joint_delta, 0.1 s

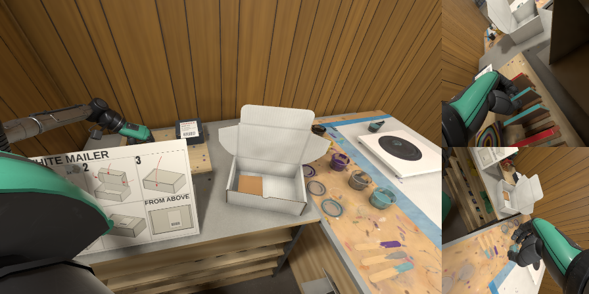R joints -1 57 25 124 90 -88 -49, 384 -318 293, 24 -8 -97, 35 94 1, 25, tips 15 27 124, 21 67 125, 4 66 125, -13 67 122, -27 69 109. L joints 44 78 -62 57 132 -64 -90, 413 559 92, -2 0 -100, -64 77 1, 3, tips 15 -36 125, 21 -54 125, 5 -54 125, -12 -54 122, -27 -52 109. Torso joints 339. Base. Head 29 40. Camera 92 41 602, 64 37 -67, 48 -88 -2

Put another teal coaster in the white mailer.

R500500501500500500500499t500500500i501501500m500500500r500500500l500500500 L502507502509499499508497t502480493i499510496m500505498r500502499l500501500 B500500500
